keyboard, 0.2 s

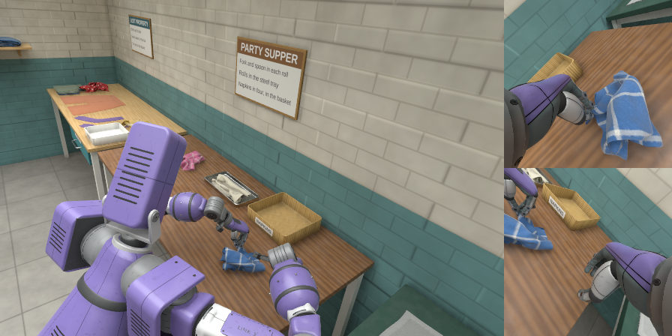R 170 815 750, 0 100 0, 50 0 86, 38, tips 15 21 124, 21 73 125, 4 74 125, -12 74 121. L 9 887 991, 0 100 0, -95 0 -32, 0, tips 15 -43 124, 24 -48 125, 3 -48 126, -13 -47 122. Base. Camera 937, 3 46 89, 100 -7 0

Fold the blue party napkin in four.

L> a1 r13 w2 l1
